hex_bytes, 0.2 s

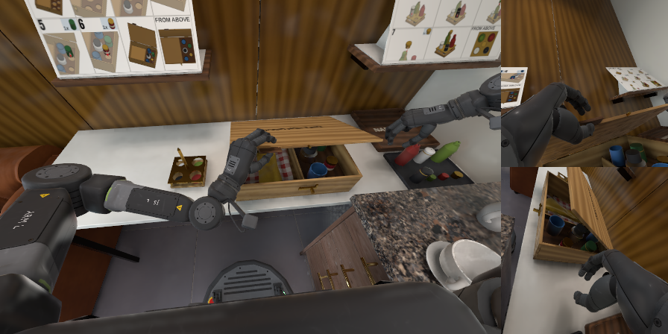R 498 402 413, -1 100 0, -91 -1 42, 28, tips 15 25 124, 24 68 125, 7 69 125, -10 40 66, -21 39 59. L 50 323 312, 68 33 65, 2 88 -47, 22, tips 15 -28 124, 23 -65 125, 6 -65 125, -10 -40 66, -22 -39 60. Base. Camera 585, 0 79 61, 100 0 0

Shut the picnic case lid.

800800800800800800B498008008008008008008008008008008008008008008007DCA538448197DB872ECE800800800800800800800800800800800800800800800800800800
